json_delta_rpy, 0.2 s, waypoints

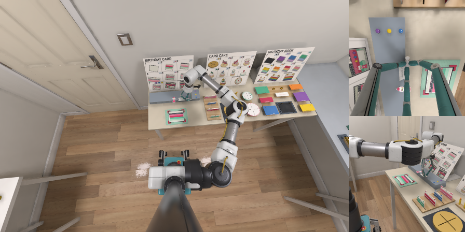R 632 -121 68, 0 0 -100, -90 44 0, 8, tips 0 -9 199, 10 7 200, -9 5 199. Base. Camera 113 -8 985, 36 0 -93, -2 -100 0

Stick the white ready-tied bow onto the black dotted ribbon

{"arm": {"position": {"x": -49.5, "y": 37.8, "z": -0.2}, "rotation": {"roll": 0.0, "pitch": 0.2, "yaw": 0.0}, "grip": 0.00, "thumb": {"thumb_x": 0.0, "thumb_y": 3.1, "thumb_z": -1.1}, "index": {"index_x": -4.7, "index_y": -3.0, "index_z": -1.7}, "middle": {"middle_x": 3.7, "middle_y": -1.9, "middle_z": -1.4}}, "base": {"forward": 0.0, "left": 0.1, "turn_left": 0.0}}
